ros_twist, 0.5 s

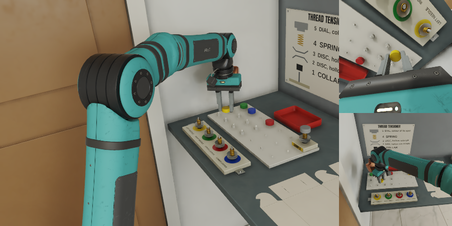R 637 523 82, 0 0 -100, -76 65 0, 29. Camera 163 -444 600, 24 87 -43, 94 -32 -14

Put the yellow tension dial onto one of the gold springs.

twist: {linear: {x: -0.138, y: 0.045, z: -0.011}, angular: {x: 0.00, y: -0.01, z: 0.20}}
gripper: {position: 0.020}
